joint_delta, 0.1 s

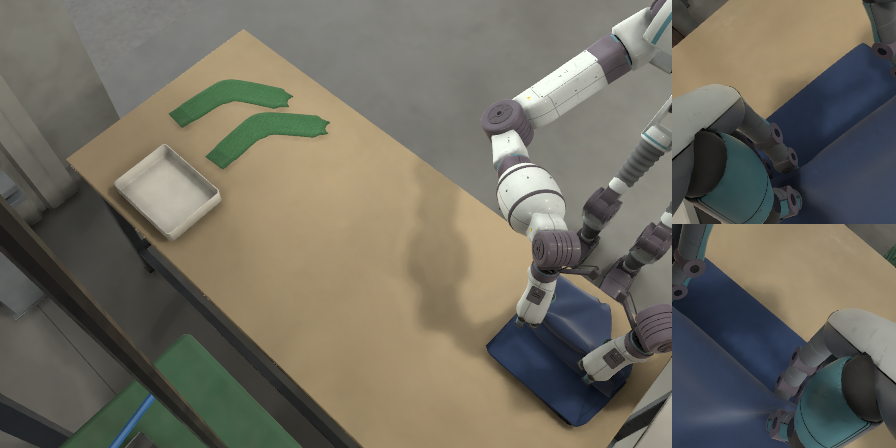R joints 86 24 -56 89 51 -92 42, 788 -23 117, -32 0 -95, 93 17 -32, 3, tips 25 49 152, 31 73 154, 6 71 154. L joints 80 33 -45 91 52 -92 29, 795 162 117, -32 0 -95, -93 18 31, 2, tips 24 -48 152, 35 -70 155, 6 -71 154. Torso joints 452. Base. Camera 1550 57 1677, -34 -35 -88, -69 72 -2

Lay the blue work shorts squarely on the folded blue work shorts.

R505484498450506511476497t502530486i498477490m500490495 L512485489450505511479498t501468486i494522490m501512494 B500500500
